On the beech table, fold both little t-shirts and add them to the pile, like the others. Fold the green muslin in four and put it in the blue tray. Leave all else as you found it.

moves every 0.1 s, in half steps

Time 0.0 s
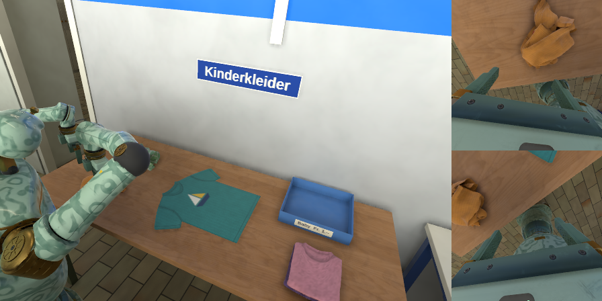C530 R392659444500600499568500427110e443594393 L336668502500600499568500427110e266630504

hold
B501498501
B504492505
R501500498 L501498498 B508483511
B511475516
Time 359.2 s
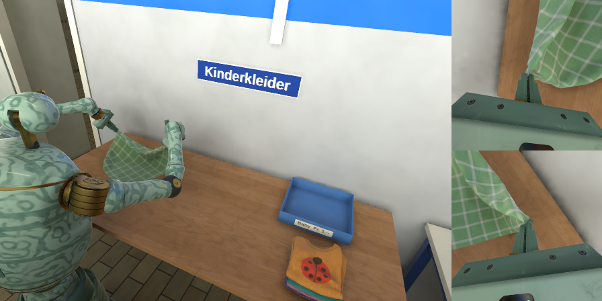C530 R437679553481579558570469564002e453666455 L348679593548582531462551423002e269635526

hold
hold
L506520502502498501500
L510540502503498502500
L512548504503498502500
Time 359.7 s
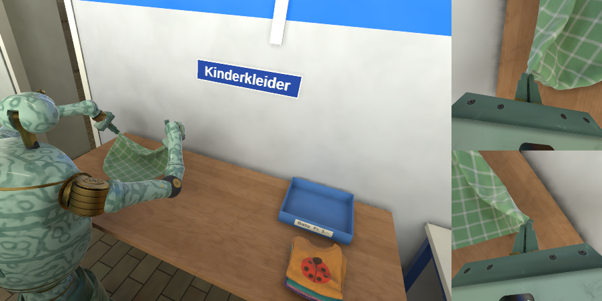C530 R437679553481579559570469564002e453666455 L349683593547583532462551423002e270636527

L512548504503498502500
L515548503506496502500
L512548504506496502500
L512548504503498502500
L512546504503498502500
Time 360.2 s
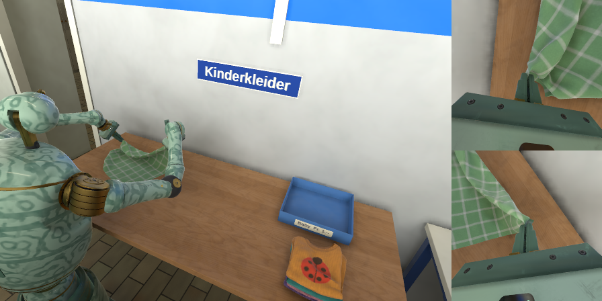C530 R437679553481579559570469564002e453666455 L352696594544582536463553424002e274642528

L506528502
L503506499
hold
hold
hold
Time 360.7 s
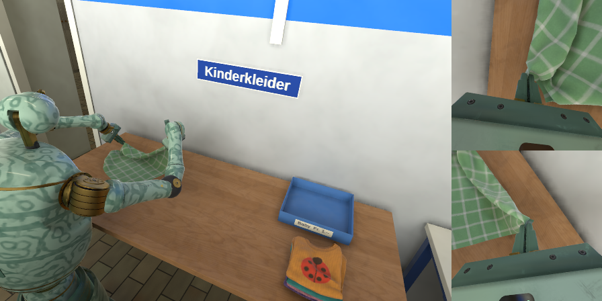C530 R437679553481579559570469564002e453666455 L353700595543582537463554424002e275644528

L497498501500500500530
hold
L496496499
L496492499
L496486499e496486502
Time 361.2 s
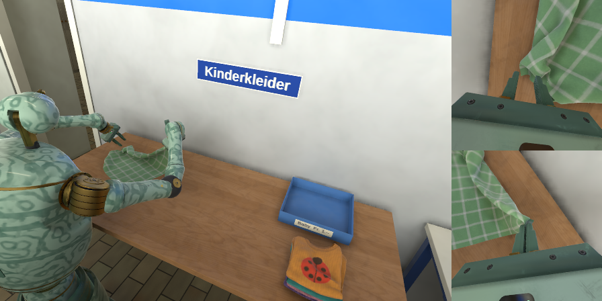C530 R437679553481579559570469564002e453666455 L353699595543582537463554424032e275644528

L494476498499498502500
L492458497496498502500
L493442493493496503500
L490436490489494505500
L489438488489492505500
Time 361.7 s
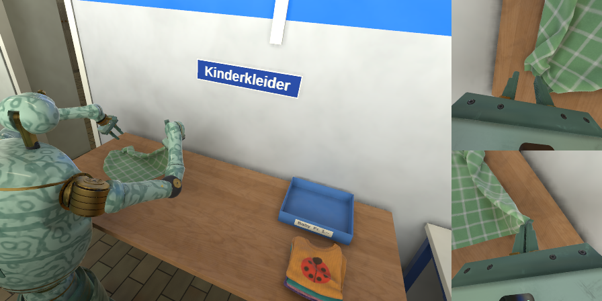C530 R437679553481579559570469564002e453666455 L350686594540585534465548420032e274637528

L492454487489492505500
L491472484489492505500
L496486478489490505500
L501496471489486505500
L503500463491482503500
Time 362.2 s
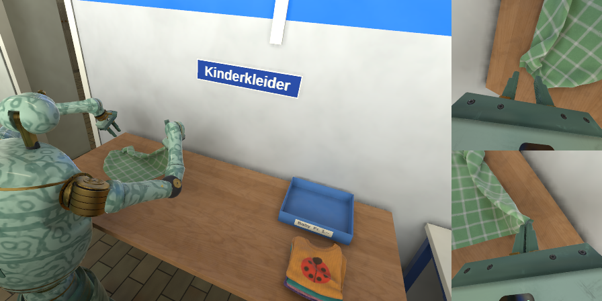C530 R437679553481579558570469564002e453666455 L349681588533590529472539412032e274631528

L506504456491478503500
L512504448488476504500
L517506441487474505500e508476498
L519506433487472505500e513472499
L522508430488470504500
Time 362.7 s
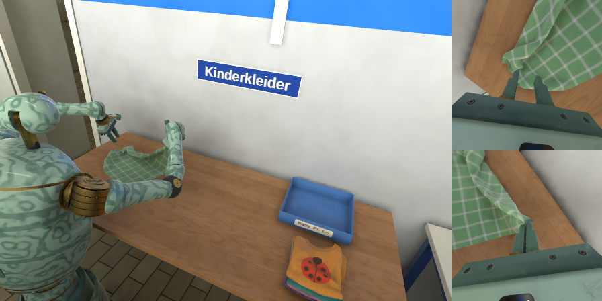C530 R437679553481579558570469564002e453666455 L354683572523594526494529404032e275626528

L525508425488466504500
L527508422487466505500
L529510420487466505500
L529512416487464505500
L531512417487464505500
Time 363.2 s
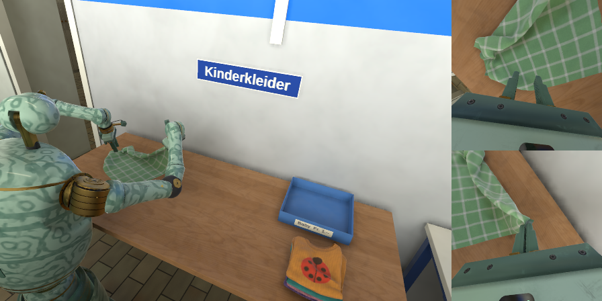C530 R437679553481579559570469564002e453666455 L361686551511597521525518405032e284619528

L531514417487466505500
L534514416488466504500
L533514418488466504500
L532514422489468505500
L532516425489470505500
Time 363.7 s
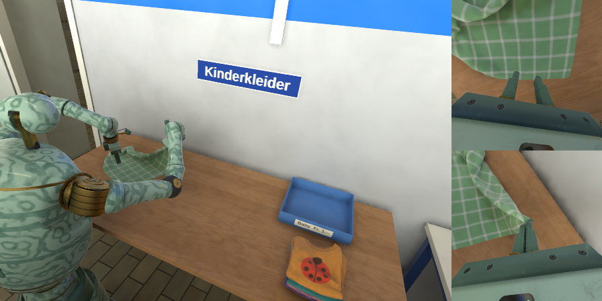C530 R437679553481579559570469564002e453666455 L370690530501599513552511416032e300614527

L532516430491472503500e555484487
L529516433492474502500e555484484
L528516439493478503500e548494487
L526518445493482503500e543506491
L525520454494486501500e541506490
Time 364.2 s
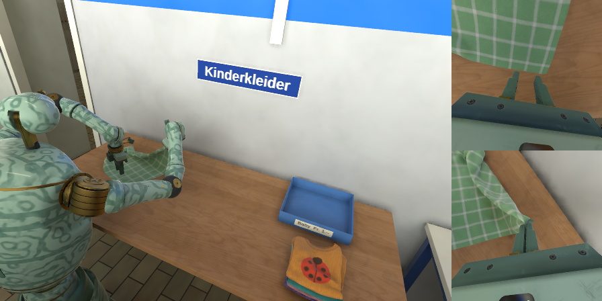C530 R437679553481579558570469564002e453666455 L378695513496600506569507428032e314612523

L522520462496490499500
L518518471497494501500
L516520477
L514524483
L513530485
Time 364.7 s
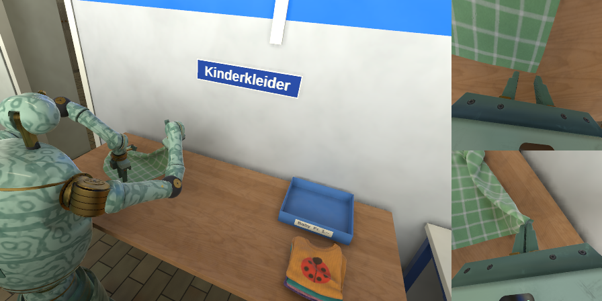C530 R437679553481579559570469564002e453666455 L383701507495600505572507431032e323614521

L510534485
L511536488
L508538491
L507536493
L503522495
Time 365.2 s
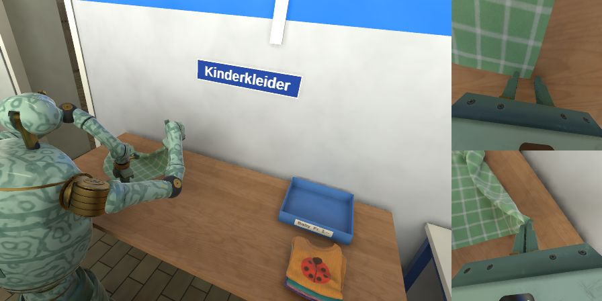C530 R437679553481579558570469564002e453666455 L386711505495600504572507431032e328621521

hold
hold
hold
L502506501
L503514502
L504516501
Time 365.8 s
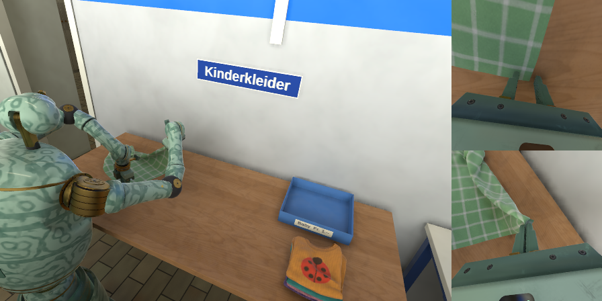C530 R437679553481579559570469564002e453666455 L386713505495600504572507431032e329623521

L503514499
L500508500
L500504500
hold
hold
L498504503500500500492
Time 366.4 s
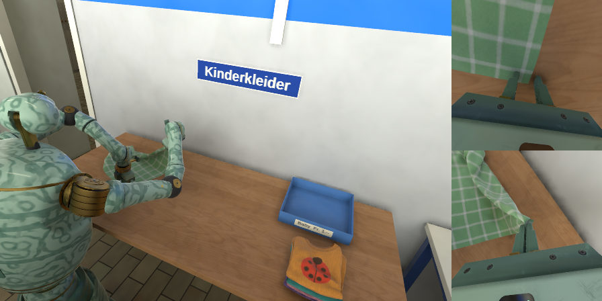C530 R437679553481579559570469564002e453666455 L387715505496600504572506431032e329624521

L495504504
L494504505502500501492
L494504505
L494504505502500501492
hold
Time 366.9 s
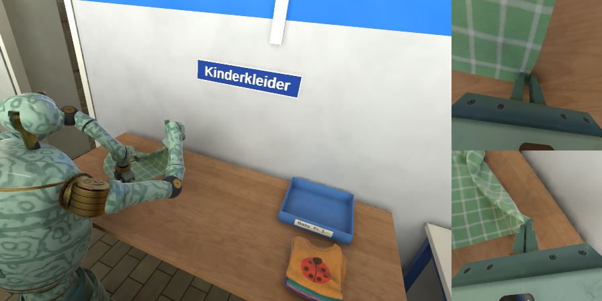C530 R437679553481579559570469564002e453666455 L386715505496600504572506431012e328624521

L495504504502500501495
hold
L497504501500500500497
hold
L498504499
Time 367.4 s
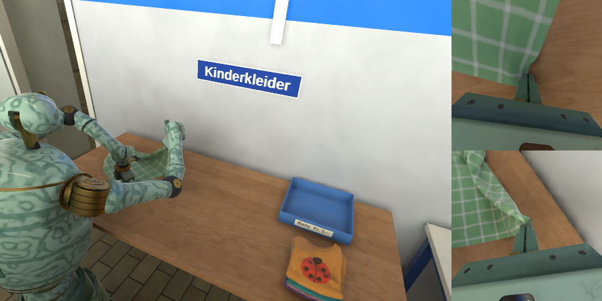C530 R437679553481579559570469564002e453666456 L386715506496600504572506431002e328624521

hold
L498504499500500500497
hold
hold
hold
L498488499
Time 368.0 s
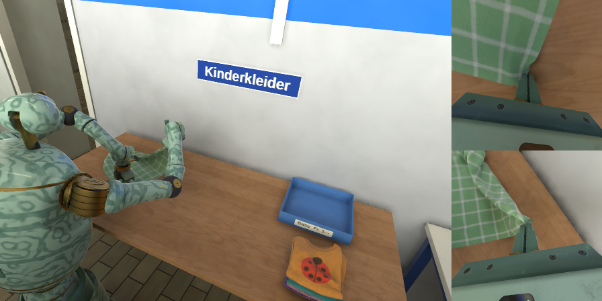C530 R437679553481579559570469564002e453666455 L386715506496600504572506431002e328624521

L499472502
L498460503
R499496497500502500500 L497456505
R501494498499504502500 L496452509503504499500
R502490497499504504500 L494450513504506498500
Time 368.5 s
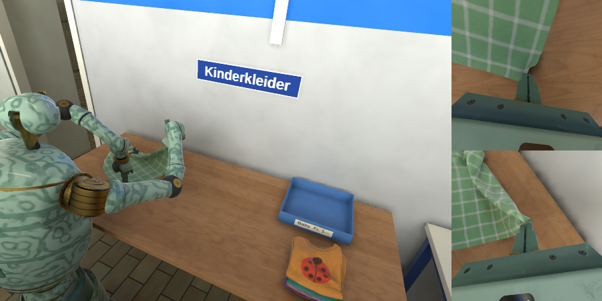C530 R437678553482579558572470563002e453666456 L385703508497600506571506429002e325618521

R503484495499508509500 L490448518503512495500
R505476493499512512500 L486446524505516493500
R507468493499516516500 L481442531507522493500
R510460490499518519500 L478440536510526490500
R511456488498520520500 L478438538511528488500
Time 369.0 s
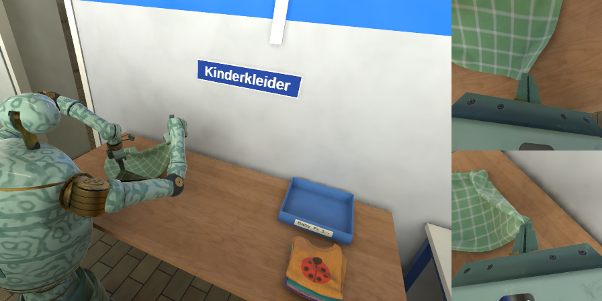C530 R439670551479577560583482552002e456663455 L380688516506599512556506418001e312610523

R511454488498522520500 L476440542511530488500
R511452488498522523500 L475438543511532488500
R511450488497522525500 L475438543512532486500
R512448489497522525500e506482499 L476438545512530486500
R512450489498522523500 L479438544514530487500
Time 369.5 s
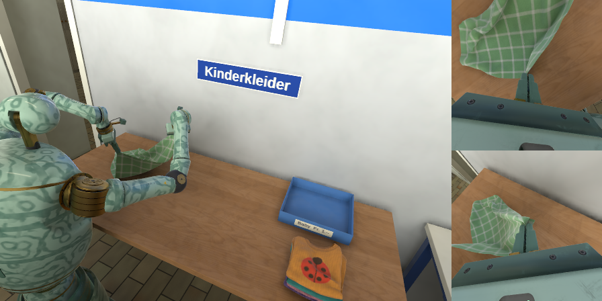C530 R443657548475574563594503534002e459658454 L374671528523596518531510405001e292608525

R510454490497520522500 L482440541511528488500
R510454490498518520500 L484440537510524490500
R508454491498518520500 L487442537508522491500
R507456493498516520500 L489442536510520492500
R507458493497514518500 L491444535510518492500
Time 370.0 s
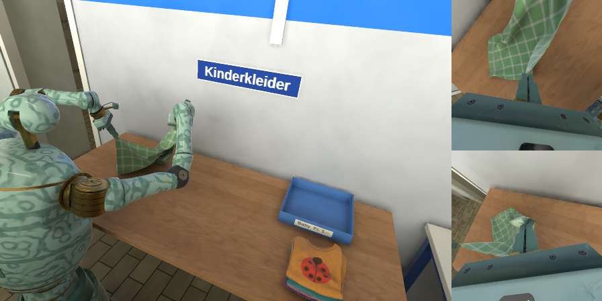C530 R445646546473571565596520518002e461652453 L370657537535592520512516402001e279609524

R508458491497514518500 L489442536510518492500
R508458491496514519500 L489442536510518492500
R507456493496514519500 L491444535513518492500
R507456493496514519500 L492444536513518492500
R506456492498514520500 L492442536515516493500
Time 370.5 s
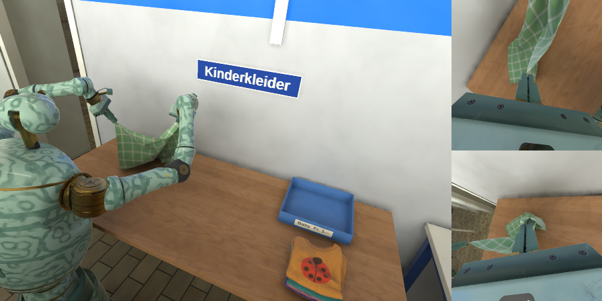C530 R447633545469568567592539503002e462645453 L368640549546586522495527404001e274610523

R507456493499514519500 L492444536513516495500
R507454493497514518500 L492444536513516495500
R507454493496514519500 L494444537515514493500
R506454492496514519500 L495444535516514494500e501488496
R506454492496512519500 L497444537516514494500
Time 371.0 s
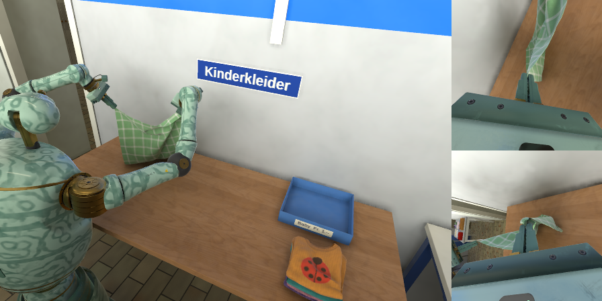C530 R449621543466564569583555490002e463637453 L366625559554580526483540410001e273609523

R507454493498512520500 L497442537516514494500
R506454495498512520500 L497444537516514494500
R506452495496512519500 L497444537518512495500
R506452492496512519500 L497444537518512495500
R506452492498512520500 L498444535518512495500
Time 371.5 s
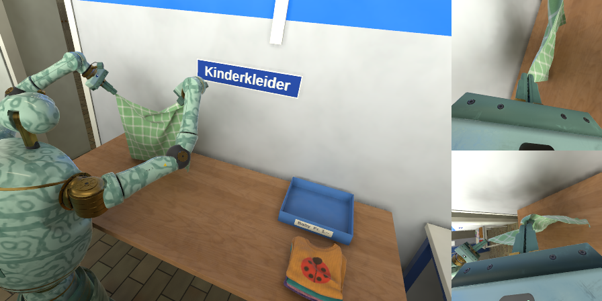C530 R451609542462560571570568479002e462628453 L365610569561574530474554420001e277607523

R505450493498512520500 L501446537516510494500
R506450495496512519500 L501444537516510494500
R506450495496512519500 L501444537518510495500
R503462495499508516500 L501458527515508496500
R501482496500504507500 L502480511
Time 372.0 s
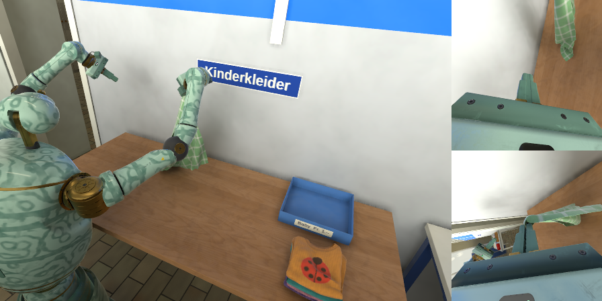C530 R453598541460556572555578471002e461620453 L365598578566567534470565431000e284604523

hold
L498498499
L498498499500500500500
hold
hold
